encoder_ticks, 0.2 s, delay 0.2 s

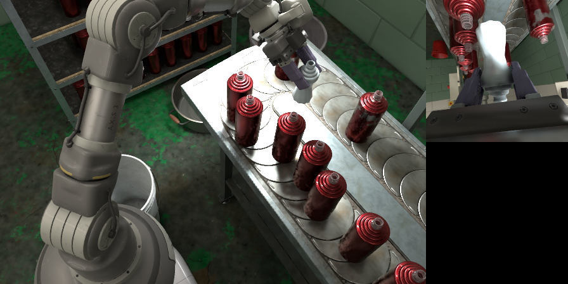R joints -38 40 -24 80 -38 66 105, 617 59 1053, 28 -71 -65, 93 36 1, 48. Torso joints 68. Camera 119 -348 1717, 27 47 -84, 85 -52 -2
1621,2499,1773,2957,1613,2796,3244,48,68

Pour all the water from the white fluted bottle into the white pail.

1542,2443,1770,3041,1606,2828,3304,38,68
